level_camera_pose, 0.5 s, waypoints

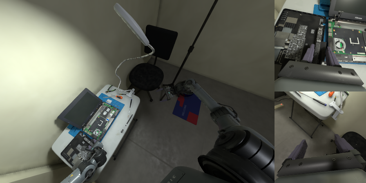R 216 772 418, -70 71 3, -32 -35 88, 94. L -344 817 20, -58 73 36, 53 0 85, 40. Base. Camera 856, 0 85 52, 100 0 0
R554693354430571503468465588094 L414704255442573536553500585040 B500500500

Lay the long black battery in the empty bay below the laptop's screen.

L414699256443574536554501584030
